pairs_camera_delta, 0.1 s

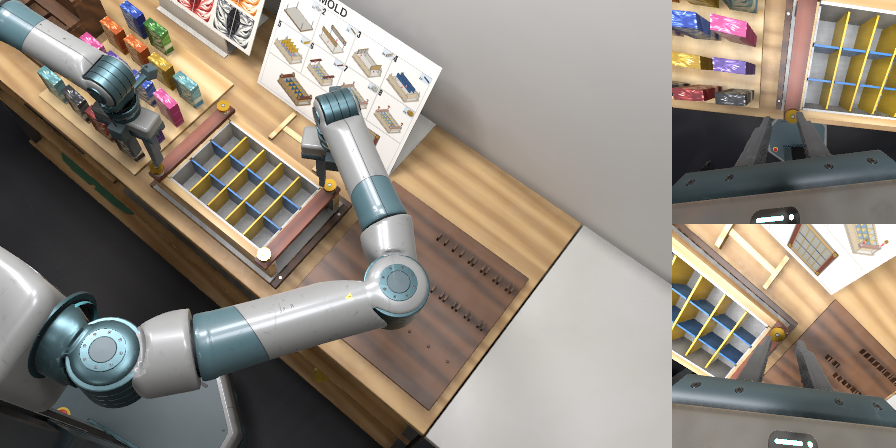R -1 -91 1387, -1 41 91, 99 13 -5, 44. L -406 -149 1412, -1 41 91, 91 39 -17, 44. Camera 1379, 0 -41 -91

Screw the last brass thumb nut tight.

R: position x=+38 y=+10 z=-57 rotation rx=+0.0 ry=+2.0 rz=+4.6 | L: position x=-39 y=-49 z=-30 rotation rx=+0.0 ry=-2.5 rz=-5.4
